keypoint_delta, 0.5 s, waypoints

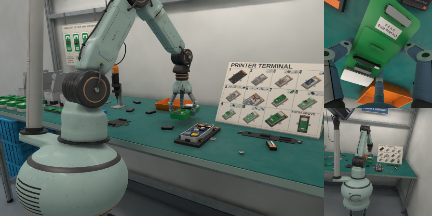R 85 319 1144, 0 100 0, -84 0 55, 80, tips 0 -55 148, 36 26 146, -36 26 146. Base. Camera 1172, -1 25 97, 100 4 0

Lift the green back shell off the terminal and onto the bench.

R498536511488501511513500495t500530496i493478497m505481497 B500500500
